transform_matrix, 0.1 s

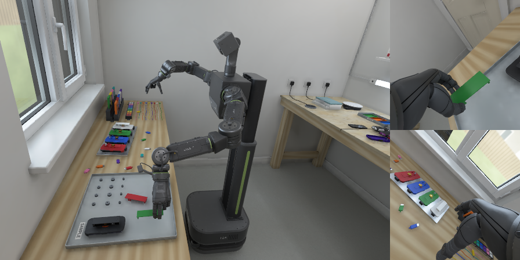R 481 -266 1083, 0 -1 -100, 100 0 0, 81, tips 13 -11 103, 20 90 104, 5 89 105, -8 34 55, -18 33 50. L 472 650 893, -1 0 -100, -1 -100 0, 26, tips 12 -19 104, 20 -58 105, 5 -58 105, -8 -35 47, -18 -35 43. Base. Camera 490 1294 1525, -18 -89 -42, -98 16 8
right matrix: -0.004 1.000 -0.001 0.481 1.000 0.004 -0.007 -0.266 -0.007 -0.001 -1.000 1.083; gripper: 0.081; thumb: 0.013 -0.011 0.103; index: 0.020 0.090 0.104; middle: 0.005 0.089 0.105; ring: -0.008 0.034 0.055; little: -0.018 0.033 0.050
left matrix: 1.000 -0.007 -0.006 0.472 -0.007 -1.000 0.001 0.650 -0.006 -0.001 -1.000 0.893; gripper: 0.026; thumb: 0.012 -0.019 0.104; index: 0.020 -0.058 0.105; middle: 0.005 -0.058 0.105; ring: -0.008 -0.035 0.047; little: -0.018 -0.035 0.043
base: 0.000 0.000 0.000

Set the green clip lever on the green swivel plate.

right matrix: -0.004 1.000 -0.001 0.481 1.000 0.004 -0.006 -0.265 -0.006 -0.001 -1.000 1.083; gripper: 0.080
left matrix: 1.000 -0.007 -0.007 0.472 -0.007 -1.000 0.001 0.650 -0.007 -0.001 -1.000 0.893; gripper: 0.012; thumb: 0.015 -0.038 0.099; index: 0.019 -0.048 0.102; middle: 0.004 -0.050 0.102; little: -0.018 -0.036 0.043
base: 0.000 0.000 -0.011
